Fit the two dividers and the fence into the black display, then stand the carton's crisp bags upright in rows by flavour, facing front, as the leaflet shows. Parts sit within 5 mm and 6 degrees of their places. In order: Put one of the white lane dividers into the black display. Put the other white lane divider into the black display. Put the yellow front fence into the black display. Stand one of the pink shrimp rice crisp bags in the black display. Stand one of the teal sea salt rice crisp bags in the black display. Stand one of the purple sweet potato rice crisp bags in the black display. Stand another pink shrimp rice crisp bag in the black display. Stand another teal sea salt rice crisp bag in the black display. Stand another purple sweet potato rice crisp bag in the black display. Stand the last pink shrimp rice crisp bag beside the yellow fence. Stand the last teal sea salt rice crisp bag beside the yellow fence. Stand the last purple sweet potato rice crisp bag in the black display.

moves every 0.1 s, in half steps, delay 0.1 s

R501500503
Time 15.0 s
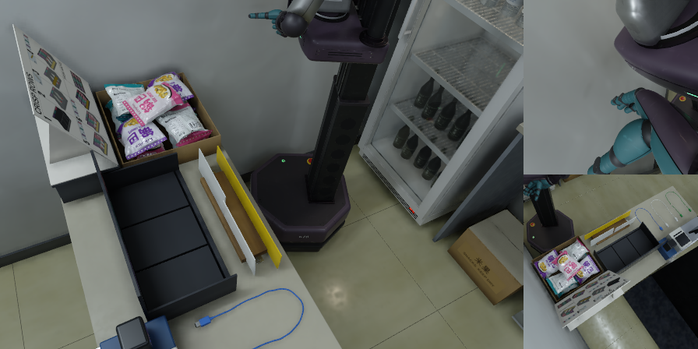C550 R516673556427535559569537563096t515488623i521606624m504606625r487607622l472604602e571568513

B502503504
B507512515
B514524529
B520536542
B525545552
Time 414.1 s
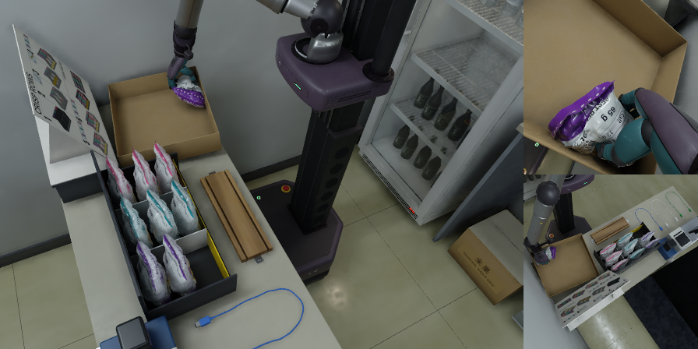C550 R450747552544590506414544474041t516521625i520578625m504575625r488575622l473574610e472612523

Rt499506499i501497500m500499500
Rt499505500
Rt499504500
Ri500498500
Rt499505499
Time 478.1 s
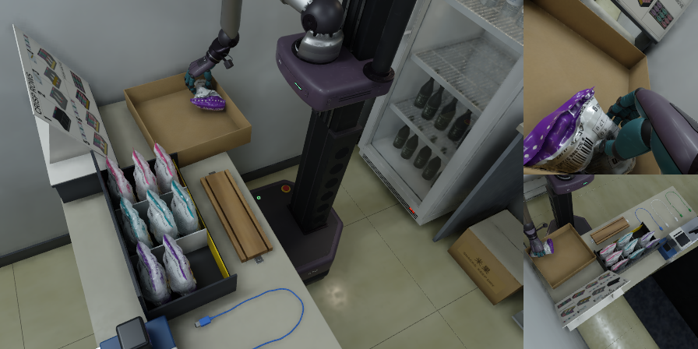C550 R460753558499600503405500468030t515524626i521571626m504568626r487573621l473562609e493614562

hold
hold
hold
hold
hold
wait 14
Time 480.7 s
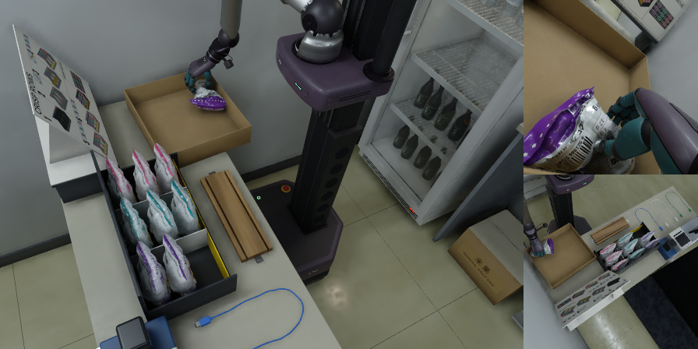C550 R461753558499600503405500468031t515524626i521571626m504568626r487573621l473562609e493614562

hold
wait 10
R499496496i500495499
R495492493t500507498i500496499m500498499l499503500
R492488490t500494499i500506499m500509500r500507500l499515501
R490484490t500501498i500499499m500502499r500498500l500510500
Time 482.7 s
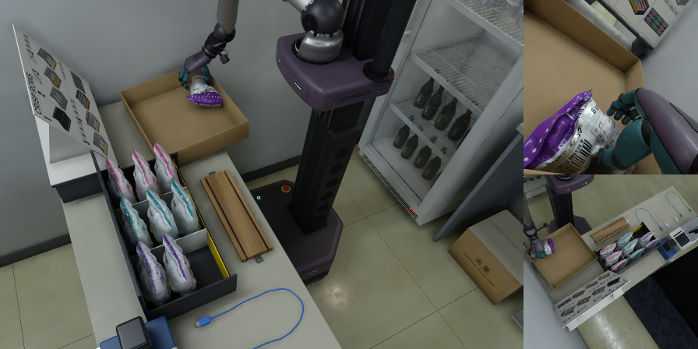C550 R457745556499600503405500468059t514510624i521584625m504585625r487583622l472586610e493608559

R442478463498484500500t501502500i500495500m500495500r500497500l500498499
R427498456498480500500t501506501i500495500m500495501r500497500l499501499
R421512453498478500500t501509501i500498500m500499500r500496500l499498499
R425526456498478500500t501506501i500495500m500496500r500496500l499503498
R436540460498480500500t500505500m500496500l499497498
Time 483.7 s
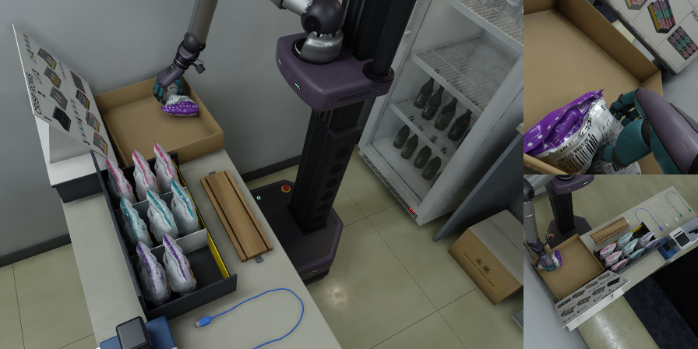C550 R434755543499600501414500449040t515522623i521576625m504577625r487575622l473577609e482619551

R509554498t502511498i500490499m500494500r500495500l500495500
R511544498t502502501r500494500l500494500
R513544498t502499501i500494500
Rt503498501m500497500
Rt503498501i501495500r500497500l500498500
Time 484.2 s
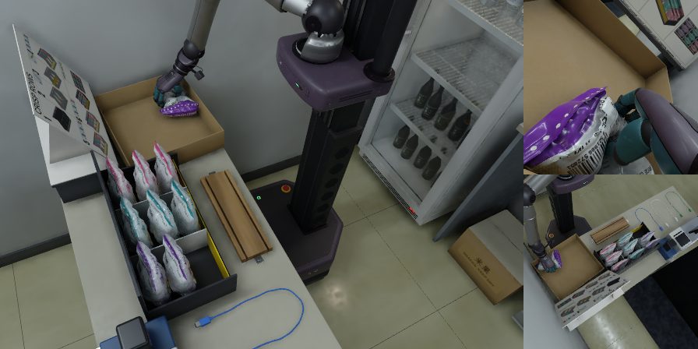C550 R433761544498600502414499449031t512527623i520574625m504573625r487570622l473570609e481625552

Rt504498501i501495500m500498500
Rt504498502i501496500
hold
Rt504498502i501496500
Rt504498501
R519532497r500497499
hold
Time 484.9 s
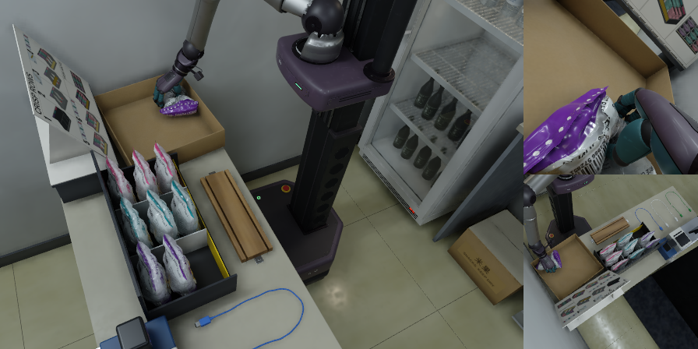C550 R433761544499600502414500449036t511523623i520574625m504574625r487568622l473568609e480626551

hold
hold
Ri501496500
hold
hold
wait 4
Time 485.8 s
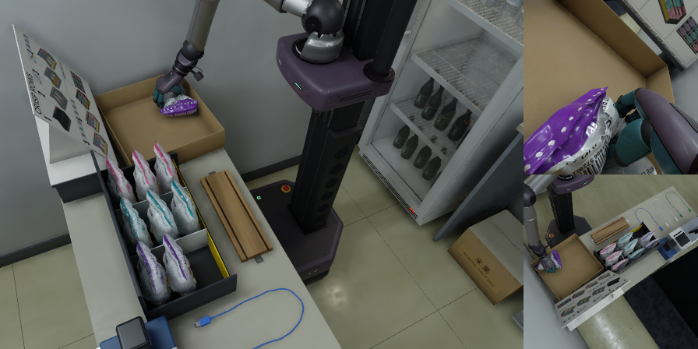C550 R433761544499600502414500449035t511523623i520574626m504574625r487568622l473568609e480626551

hold
hold
hold
hold
hold
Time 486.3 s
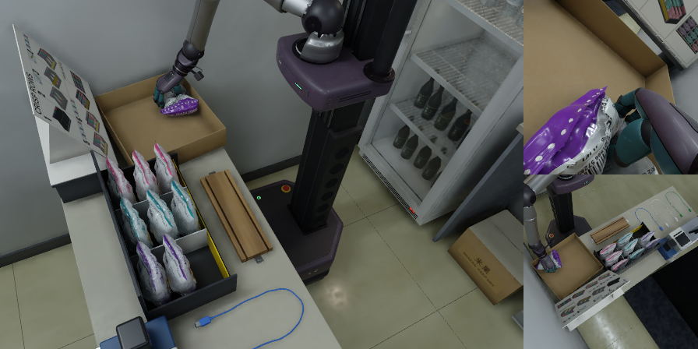C550 R433761544499600502414500449036t511523623i520573625m504573625r487568622l473568609e480626551

hold
hold
hold
hold
hold
hold
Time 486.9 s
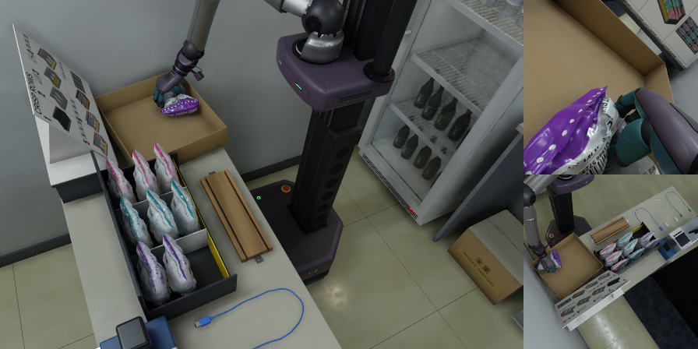C550 R433761544498600502414500449034t511524623i520573625m504573626r487568621l473568609e480626552

hold
hold
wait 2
R519530497498498498500
hold
hold
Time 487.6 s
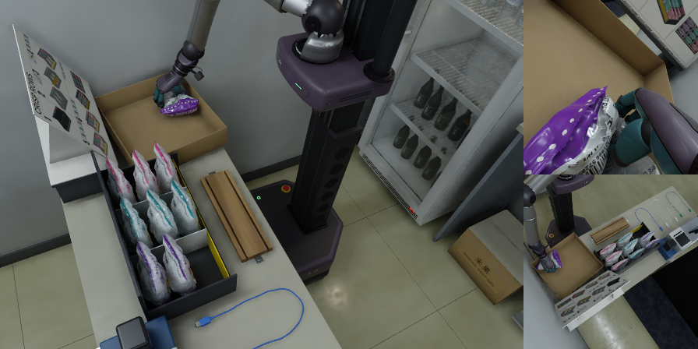C550 R433761544498600502414499449034t512524623i520573625m504573626r487568622l473568609e480626552

hold
hold
R519530497
hold
hold
hold
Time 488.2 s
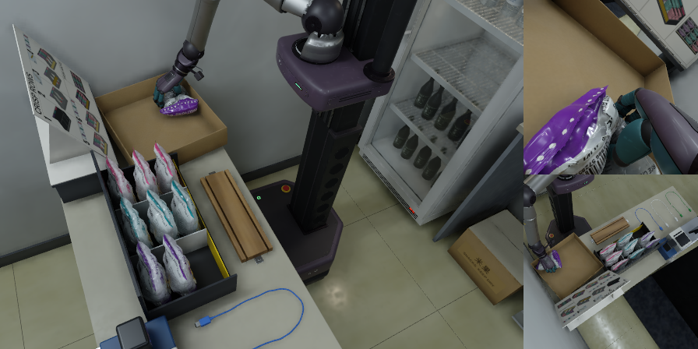C550 R433761544498600501414499449034t512524623i520574625m504574626r487568622l473568609e480626552

hold
hold
hold
hold
hold
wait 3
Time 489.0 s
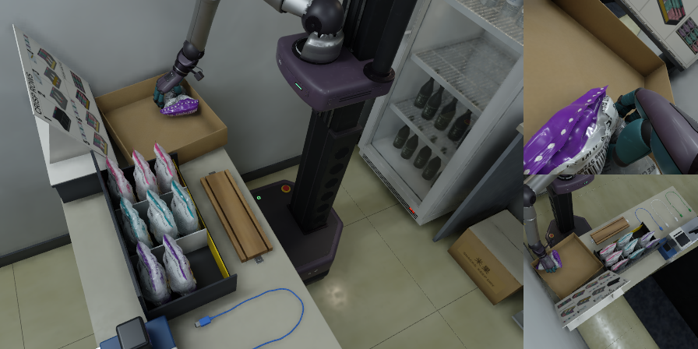C550 R433761543498600501414499449035t513524623i520574625m504574626r487568622l473568609e480626552

hold
hold
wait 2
R514518501
R508506499
R504494501
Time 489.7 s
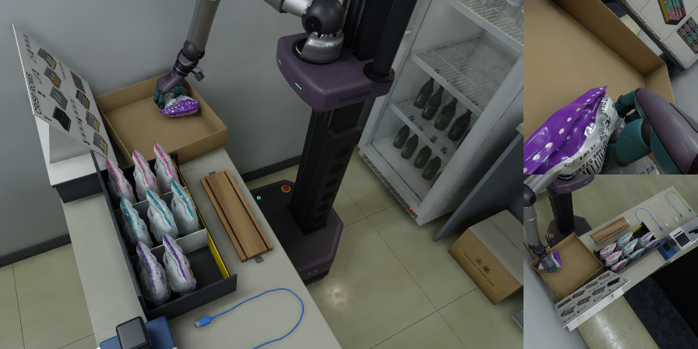C550 R433762543499600501414500449035t514524623i520574625m504573626r487568621l473568609e480626552

R500488498
R500488500
R498492500
R500496500
Re504504509
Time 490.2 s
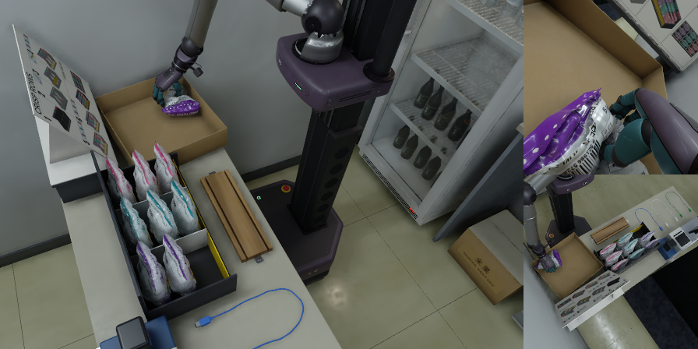C550 R433758543499600501414500449038t515519624i521573626m504572625r487566621l473568609e480623550

hold
hold
hold
hold
hold
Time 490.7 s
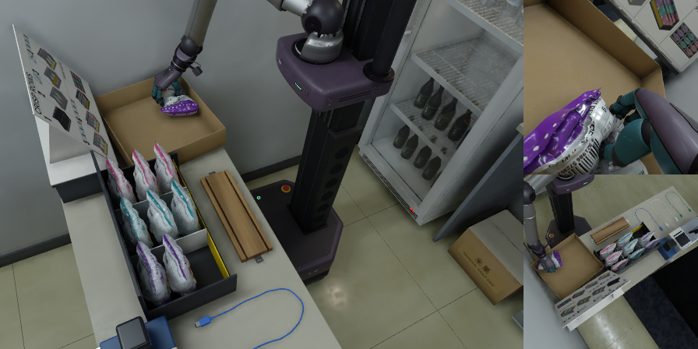C550 R432757543499600501414500449037t515520624i521573626m504572625r487566621l473568609e481622551

hold
hold
hold
hold
hold
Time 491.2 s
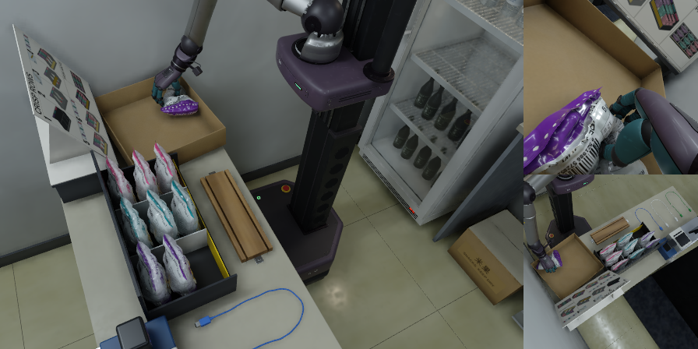C550 R432757543499600501414500449037t515520624i521573626m504572625r487566621l473568609e481622551

hold
hold
hold
hold
R502504498t500500501i500498500m500501500r500501501l500501500
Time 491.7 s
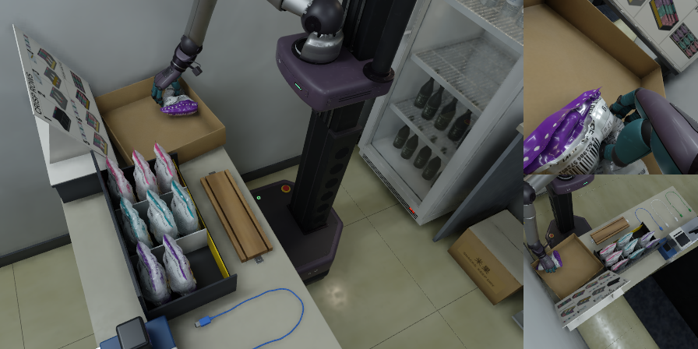C550 R432757543499600501414500449037t515521624i521574626m504573625r487567621l473568609e481622551

R499498494t500492502i500506501m500508501r500510502l499508501
R495496493t500480502i500518501m500520501r500524501l498524499
R496494491t500476500i500523499m500521500r501529499l498527497
R494492491t501478498i500519498m500519499r501522499l500519495
R494492491t502481497r500512499l501510496
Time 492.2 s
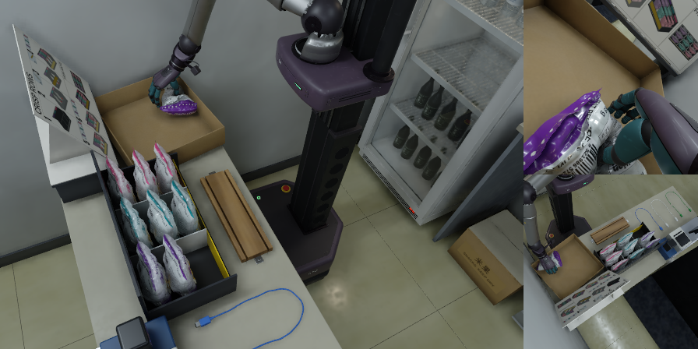C550 R431756543500600501414500449060t514511626i521585627m504585627r487582623l471584610e480621550

R494492491t502486497
R494492491t501490497
R493490493t501494498l500502499
R495490493t501497499
R497492495t500499501
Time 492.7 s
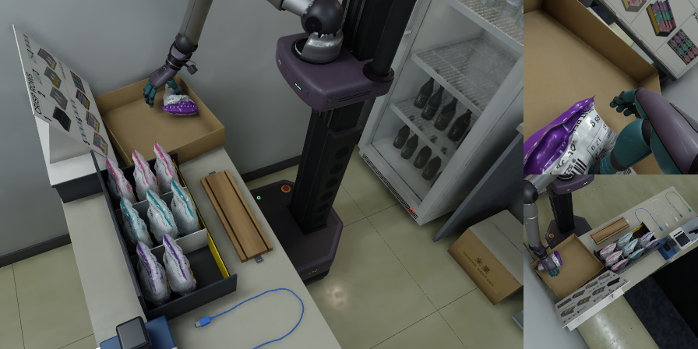C550 R428753540500600501414501449096t516488623i521600625m504599625r487600622l472599605e479619547

Rt500501501
Rt500503501
Rt501503501
Rt501502501
Rt501502501
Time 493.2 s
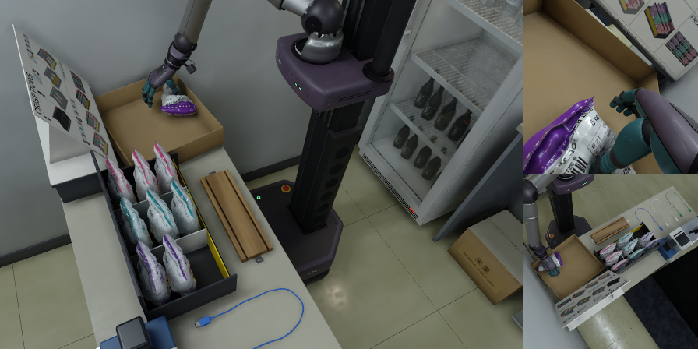C550 R428752540499600501414500449093t515492624i521600625m504599625r487600622l472599605e479619547

hold
Rt500501500
R502492498
R502480498t500500499
R502468500
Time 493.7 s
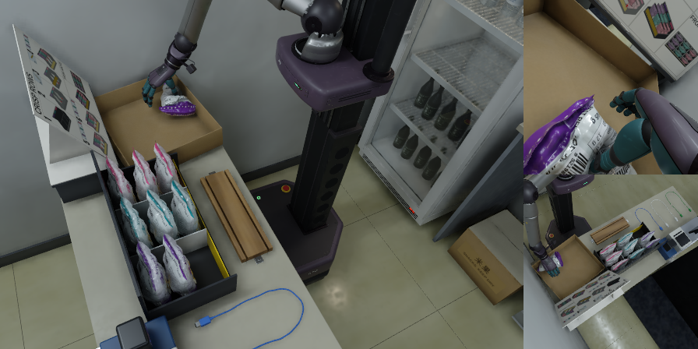C550 R428752540499600501414500449090t515495625i521600625m504599625r487600622l472599605e480618547

R502462498t500499499
R504460499
R504460499
R504468499t500497500
R502480500
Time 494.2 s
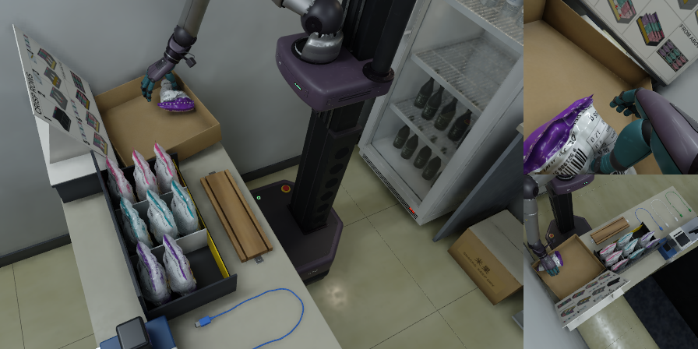C550 R428745540499600501414500449088t516496624i521600625m504599625r487600622l472599605e481612545

Rt499496500
hold
hold
Rt499497499
hold
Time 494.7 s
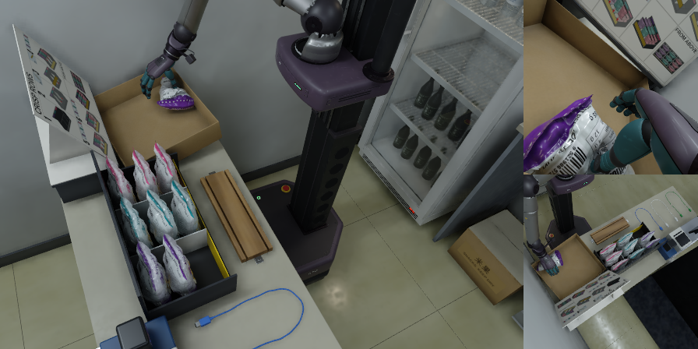C550 R428743540499600501414500449090t515495625i521600625m504599625r487600622l472599605e481610545

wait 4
Rt499498499
hold
hold
Rt499497500
hold
hold
hold
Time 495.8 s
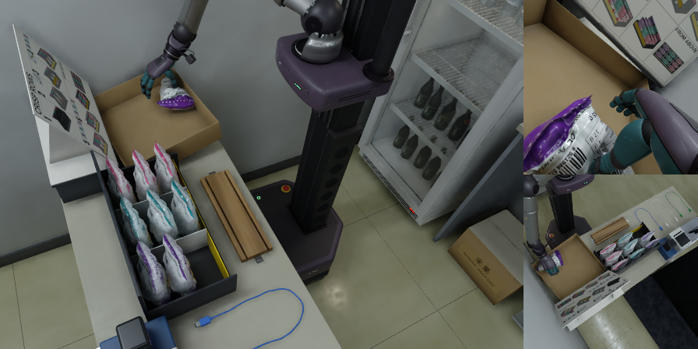C550 R428743540499600501414500449091t515494624i521600625m504599625r487600622l472599605e481610545

Rt499498499
hold
hold
hold
hold
hold
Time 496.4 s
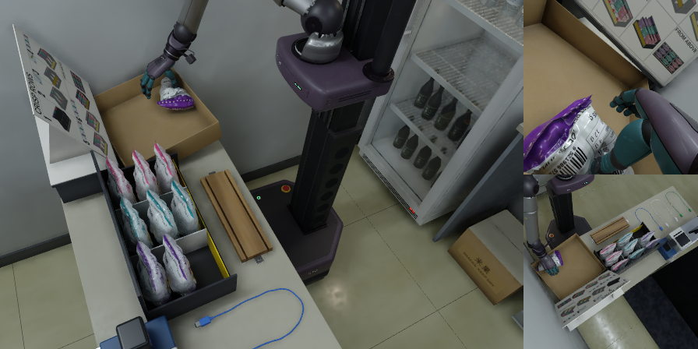C550 R428743540499600501414500449090t515494624i521600625m504599625r487600622l472599605e481610545

hold
hold
hold
hold
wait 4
Rt500499500
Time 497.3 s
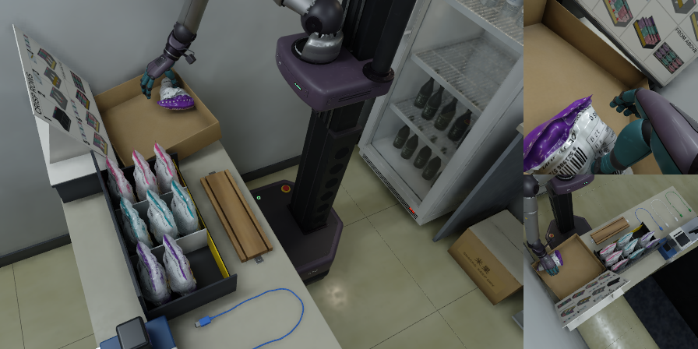C550 R428743540499600501414500449091t514494624i521600625m504599625r487600622l472599605e481610545

hold
hold
Rt500499500
hold
hold
hold
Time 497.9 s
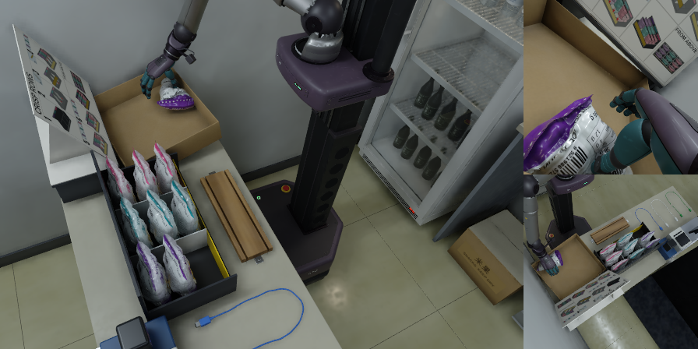C550 R428743540499600501414500449090t515494624i521600625m504599625r487600622l472599605e481610545

hold
Rt501499500
hold
hold
hold
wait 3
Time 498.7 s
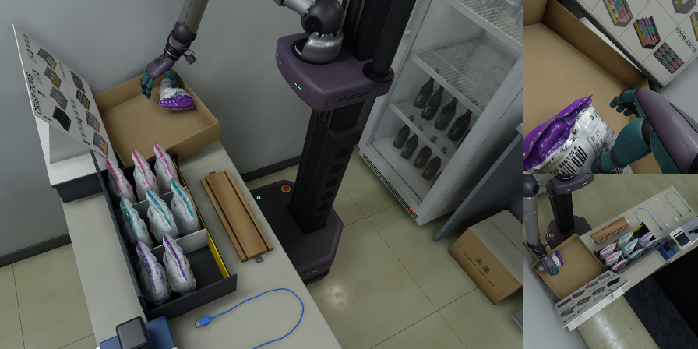C550 R428743540499600501414500449090t515495625i521600625m504599625r487600622l472599605e481610545

hold
hold
hold
hold
hold
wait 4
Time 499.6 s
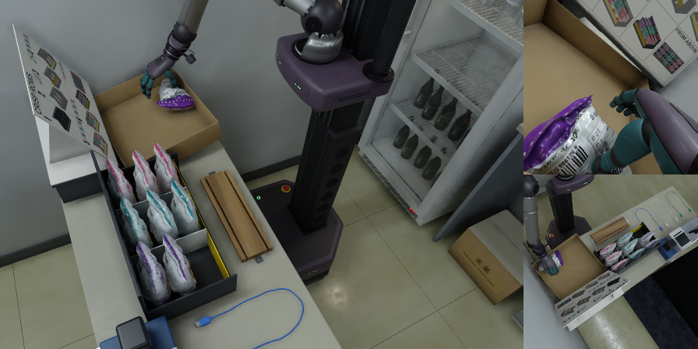C550 R428743540499600501414500449090t515495625i521600625m504599625r487600622l472599605e481610545

Rt501498499
hold
hold
hold
hold
Rt500499500
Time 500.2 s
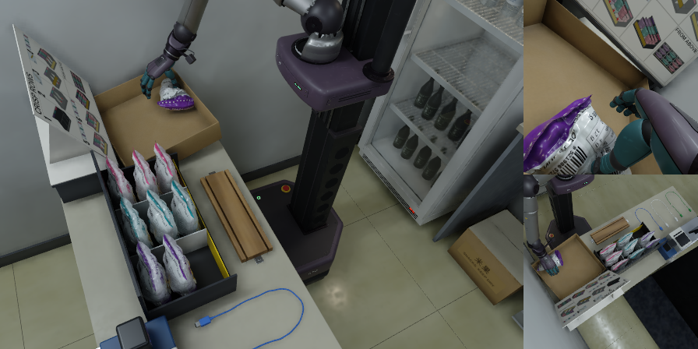C550 R428743540499600501414500449091t516494624i521600625m504599625r487600622l472599605e481610545

hold
hold
hold
hold
Rt499500500
hold
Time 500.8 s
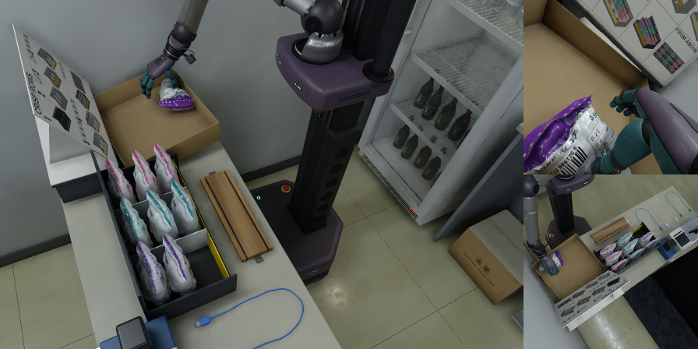C550 R428743540499600501414500449091t516494624i521600625m504599625r487600622l472599605e481610545

hold
hold
hold
hold
hold
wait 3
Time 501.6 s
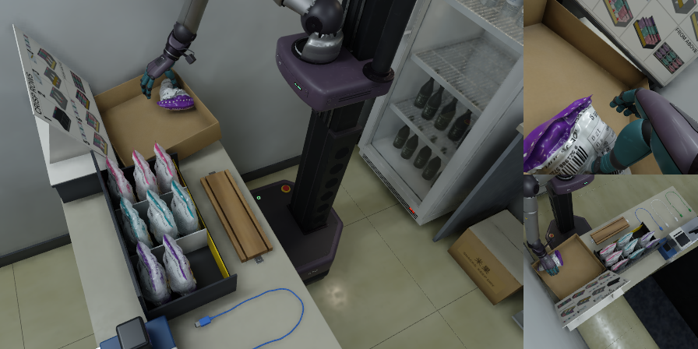C550 R428743540499600501414500449090t515495624i521600625m504599625r487600622l472599605e481610545

hold
hold
hold
hold
hold
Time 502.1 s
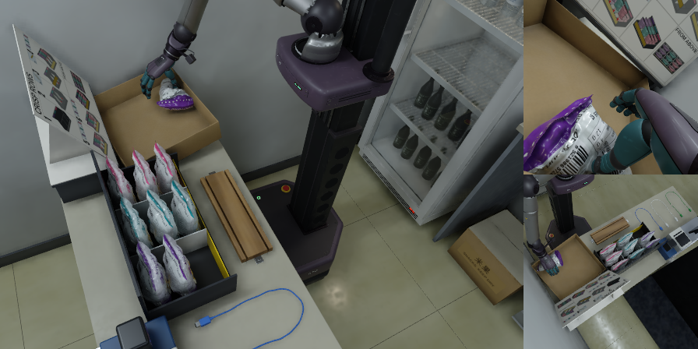C550 R428743540499600501414500449089t515495624i521600625m504599625r487600622l472599605e481610545

Rt500498500
hold
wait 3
Rt499497500
hold
Rt499496499
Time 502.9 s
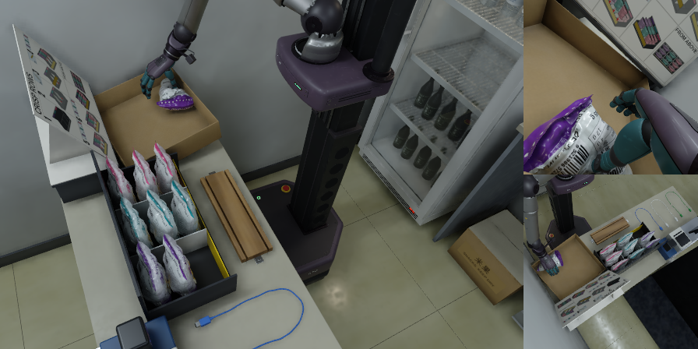C550 R428743540499600501414500449089t515495625i521600625m504599625r487600622l472599605e481610545

hold
hold
hold
hold
Rt501497499
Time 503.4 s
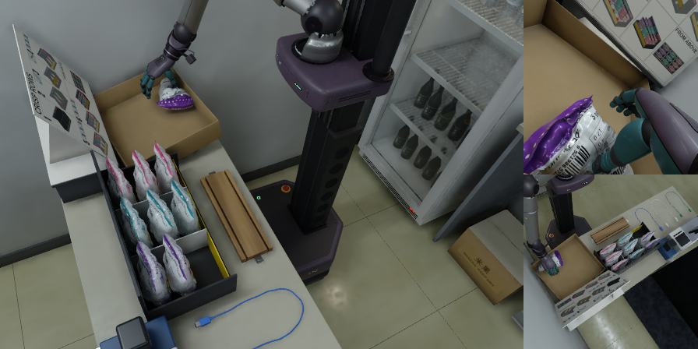C550 R428743540499600501414500449090t514494625i521600625m504599625r487600622l472599605e481610545

hold
hold
Rt501497499
Rt501496499m500501500r500501500l500501500
R502502498500500498500t501494499i500503501m500503500r500503500l500502499
R503510496503500494500i500502501m500501500r500501500l500501500
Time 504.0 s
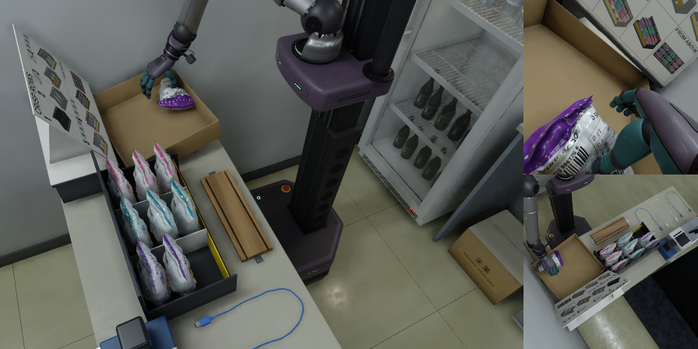C550 R428743540499600501414500449091t515494624i521600625m504600625r487600622l472600605e481610545

R503518496505498493500t500491498i500504500m500505500r500505500l500504498
R503522494506498491500t500494498i499500500m500501500r500502499l500501499
R503522496506498491500t500488496i500505498m500506499r500507499l500505497
R503522496506498491500i500503499m500501500r500501500l500502499
R503522496508498491500t500486493i500511495m501507497r500507498l500506496
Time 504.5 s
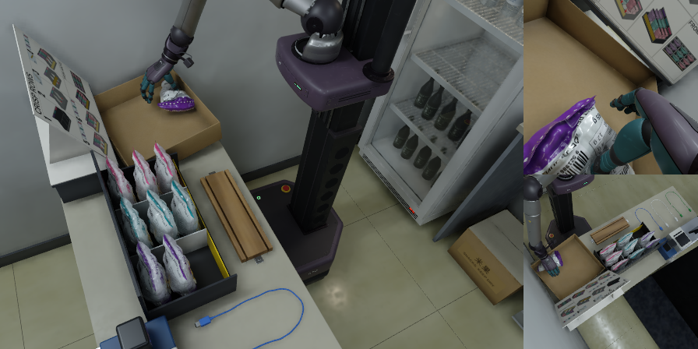C550 R428747539505600504415506448096t515488623i521602626m503605625r487606621l472604602e479612542

R503522496508498489500i500507497m501503499r500502499l500503498
R503524496508498489500t501487492i500510495m500508496r500507496l500504497
R505524497506498489500t501489493i500505497m500502499r501502499
R505524497506498491500t501492494i500509494m500506496r501506496l500504497
R507524497506500491500t501492495i500507496m500502499r500502499l499504497
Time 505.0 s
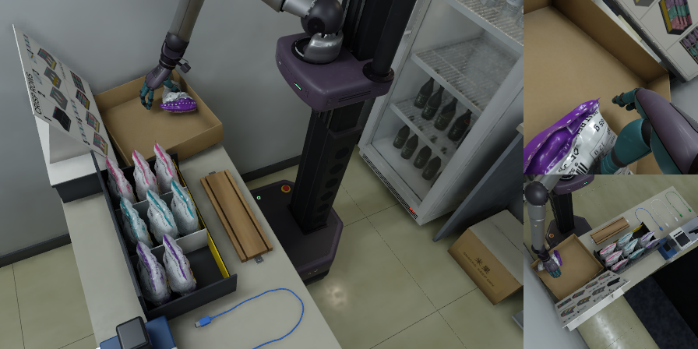C550 R428752539511599509417514447096t514478618i521609623m504612622r487612619l473607600e475616536

R505524497506500491500t502491494i500509494m500506496r500506496l499508494
R505524497506500489500t502495497i500504497r500505497e485522473
R505522497506500489500t503493495i500504496m500506496r500506496l500506495e485522471
R506522499508500489500t503493495r500504497l500505496
R506520499508500489500t503492495i500503498m500504498r500503497l499504496
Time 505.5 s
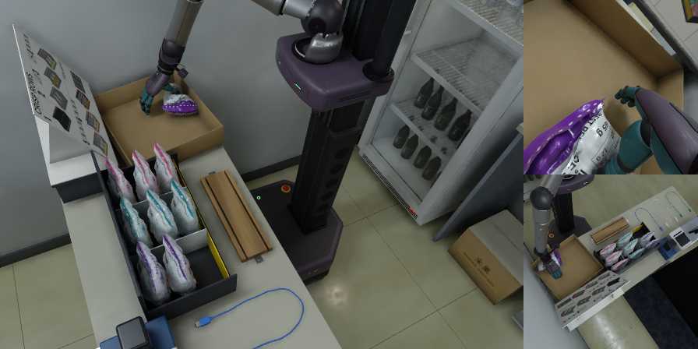C550 R429758539518598513418522447096t513475616i521619616m504619617r488620614l472614595e472621531

R504518499506502489500i500502499
R502512498506502489500t503493495m500501499
R503506496506500489500
R502502498508500487500t503494495
R503502496508500487500t503493495
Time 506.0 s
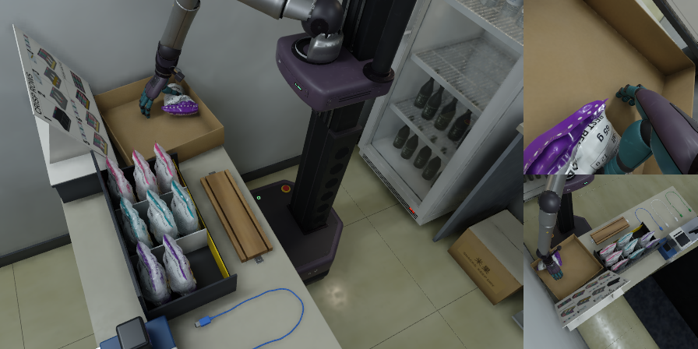C550 R429760539524596517419529448096t514472614i521621614m504622615r488622611l471618591e469624524

R503502496509500485500t503491493
R503500496509500483500t502489492
R501498496509500481500t502487490m500500502
R501498496510502479500t502486489
R503500496510502479500t501484487m499500503
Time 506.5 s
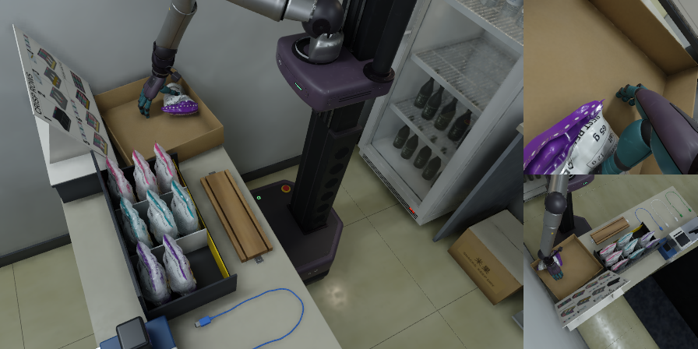C550 R428759539528594521421535449096t516474615i521621614m505622614r488622611l471618591e467624517

Rt500483486
Rt498482484
Rt499482483m498501504
Rt497483482m498502503
Rt497483482
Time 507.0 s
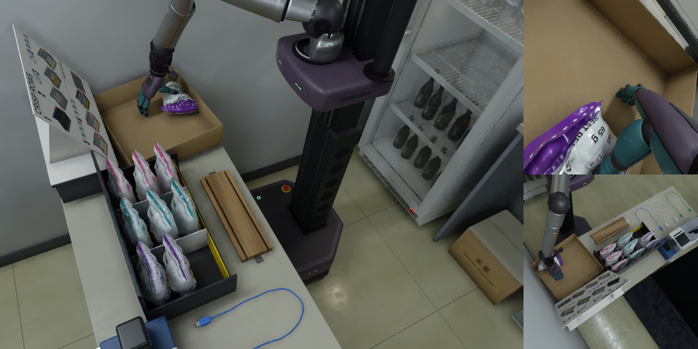C550 R427757538529593522421537450096t515471614i521621614m505620615r488622611l471618591e467624514

Rt494482482m498503503
Rt498482482m497503503
Rm497504503
Rm497504502
hold
